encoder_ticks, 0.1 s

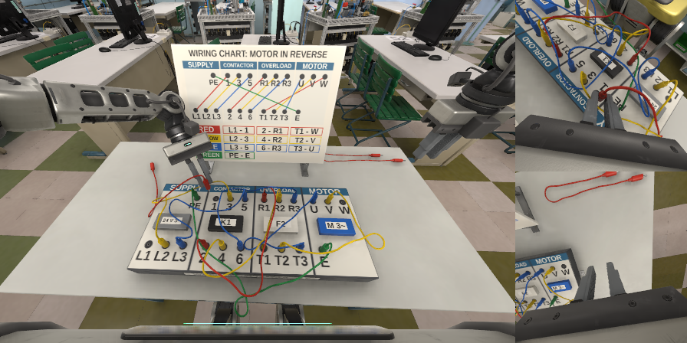R joints 99 75 -93 100 -87 95 -155, 412 -400 215, 0 0 -100, 0 -100 0, 21. L joints 94 35 -118 79 -41 81 63, 401 145 117, -54 -37 -76, -56 83 0, 12. Torso joints 429. Base. Head 0 50. Camera 117 0 497, 64 0 -77, 0 -100 0
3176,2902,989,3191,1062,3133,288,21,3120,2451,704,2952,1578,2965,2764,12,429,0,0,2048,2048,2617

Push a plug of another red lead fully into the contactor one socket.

3176,2903,989,3191,1062,3132,288,21,3094,2438,701,2946,1569,2941,2760,6,429,0,0,2048,2046,2616
